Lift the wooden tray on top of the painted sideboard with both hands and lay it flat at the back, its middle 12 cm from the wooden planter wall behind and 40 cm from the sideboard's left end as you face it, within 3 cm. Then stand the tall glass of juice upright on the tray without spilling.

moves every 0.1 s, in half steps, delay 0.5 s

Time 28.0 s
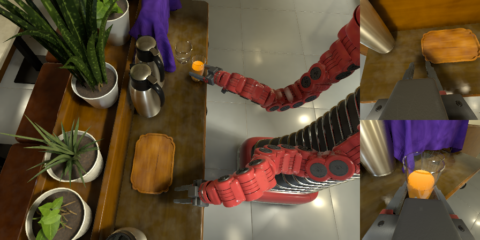C566 R520740424434542562568500573059e606738379 L497729274436577505507500600030e573702298

hold
R502494501
R502488501
R502476501
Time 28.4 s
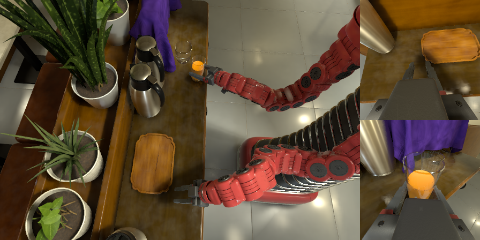C566 R520740424434542562568500573059e606738379 L497729274436577505507500600030e573702298

R502462499
R502448499
R502440499
R502444499
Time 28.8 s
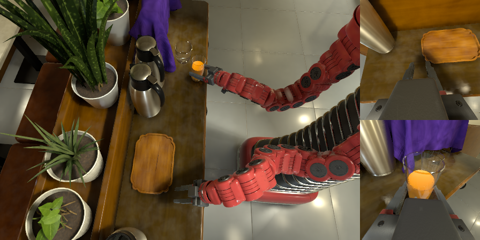C566 R520740424434542562568500573059e606738379 L497729274436577505507500600030e573702298

R502456499
hold
R502484499
hold
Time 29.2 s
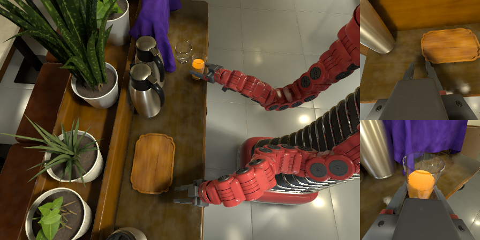C566 R520735424434543562568499573059e605736379 L497729274436577505507500600030e573702298

hold
hold
hold
hold
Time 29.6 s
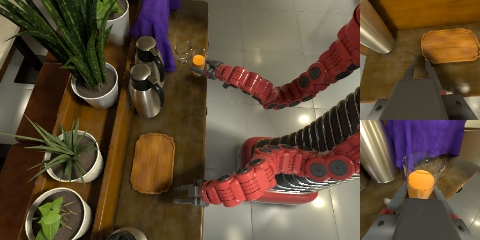C566 R520729424434543562569500573059e602733380 L497729274436577505507500600030e573702298

R502496501
R503496503
hold
hold
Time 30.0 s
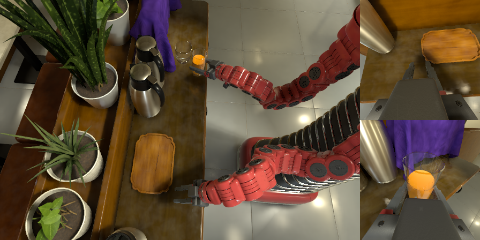C566 R520729424434542562568500573059e601733379 L497729274436577505507500600030e573702298

hold
hold
R500496494
R497494484
